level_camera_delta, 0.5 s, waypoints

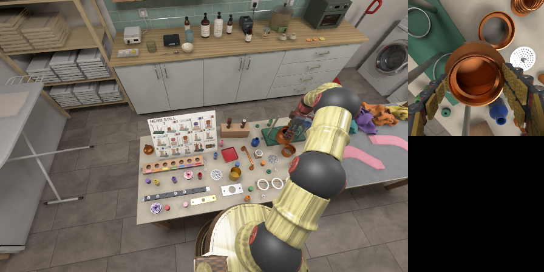R 539 918 617, 0 100 -1, -37 -1 -93, 79. Base. Camera 1895, 0 85 53, 100 0 0

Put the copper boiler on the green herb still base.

R496514503501500500489 B500500500
